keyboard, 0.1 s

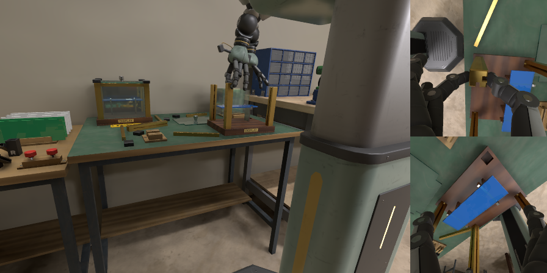R 204 41 1043, -5 99 -12, 94 0 -33, 126, tips 0 -76 145, 23 102 129, 0 74 147, -23 102 129. L 104 35 847, -22 97 -11, -35 2 94, 18, tips 0 18 145, 23 -78 145, 0 -17 146, -23 -78 145. Base. Camera 1027, 1 29 96, 100 -3 0

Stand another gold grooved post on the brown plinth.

R> x1 L> d1 f4 w1 x15
